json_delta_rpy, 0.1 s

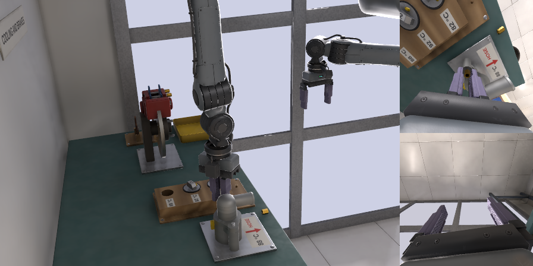R 391 30 140, 0 0 -100, 0 100 0, 94. L 27 588 99, 0 0 -100, -80 -60 0, 18. Base. Camera -894 980 715, 86 -32 -40, -38 -92 -7

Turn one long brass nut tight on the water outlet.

{"left": {"position": {"x": -0.4, "y": -0.2, "z": 2.7}, "rotation": {"roll": 0.0, "pitch": 0.0, "yaw": 5.4}}}
